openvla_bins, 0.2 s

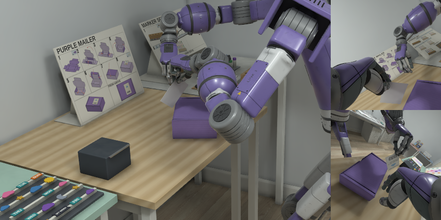R 30 -112 2058, 5 92 39, -8 39 -92, 22, tips 15 29 124, 24 65 125, 6 65 125, -10 41 66. L 43 -104 1873, -24 64 73, 66 66 -36, 0, tips 15 -43 122, 23 -52 125, 7 -54 125, -10 -43 56. Base. Camera 1548, -5 -93 -36

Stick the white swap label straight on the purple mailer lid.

128 128 128 128 128 128 58 128 128 128 128 128 128 128 128 128 128 128 128 146 117 153 129 118 121 0 128 128 128 128 128 128 128 128 128 128 128 128 128 128 128
